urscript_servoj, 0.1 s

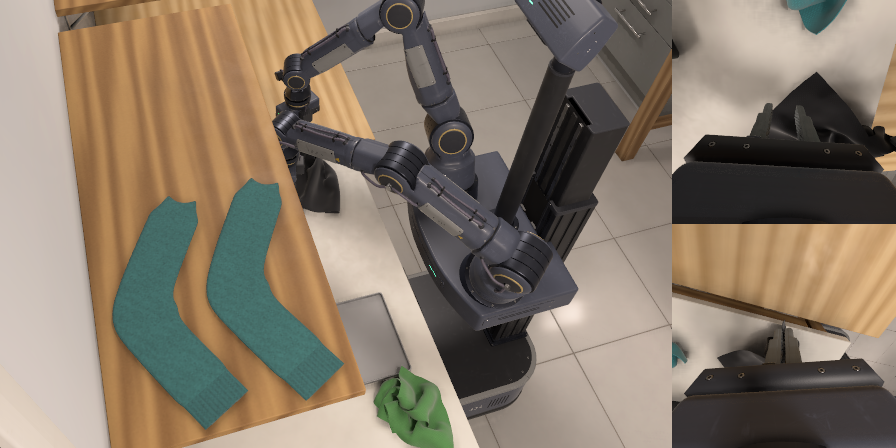R joints 15 19 -15 103 -17 50 51, 393 -415 58, 0 0 -100, -94 -35 0, 3. L joints -49 78 -4 41 -10 77 37, 472 -243 51, 0 1 -100, -24 -97 -1, 32. Torso joints 462. Base. Camera 724 825 1466, -20 -54 -82, -95 30 3
servoj([0.2581, 0.3298, -0.2619, 1.8056, -0.2943, 0.8661, 0.8918]) # right
rq_move(247) # right
servoj([-0.8494, 1.3561, -0.0691, 0.7084, -0.1745, 1.3449, 0.6471]) # left
rq_move(180) # left
set_torso([0.462])
set_base([0.000, 0.000, 0.0000])

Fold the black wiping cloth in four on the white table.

rq_move(255) # right
servoj([-0.8504, 1.3585, -0.0690, 0.7039, -0.1743, 1.3463, 0.6482]) # left
set_base([0.000, 0.000, 0.0003])
